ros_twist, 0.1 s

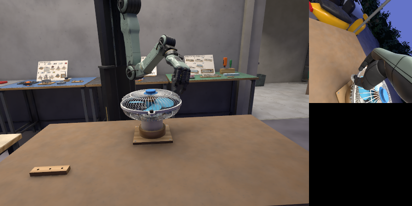R 521 -69 196, 2 -26 -97, 98 -19 7, 14, tips 20 33 148, 21 80 150, 8 53 88, -13 48 79. Base. Camera 1068 -725 390, -71 64 -29, 68 73 -4

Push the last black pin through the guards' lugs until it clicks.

twist: {linear: {x: 0.095, y: 0.007, z: 0.066}, angular: {x: 0.13, y: -0.61, z: 0.06}}
gripper: {position: 0.027}
thumb: {thumb_x: -0.001, thumb_y: -0.026, thumb_z: 0.000}
index: {index_x: -0.001, index_y: 0.038, index_z: 0.000}
middle: {middle_x: 0.000, middle_y: 0.000, middle_z: 0.000}
ring: {ring_x: 0.000, ring_y: 0.000, ring_z: 0.000}
cmd_vel: {linear: {x: 0.000, y: 0.000}, angular: {z: 0.00}}
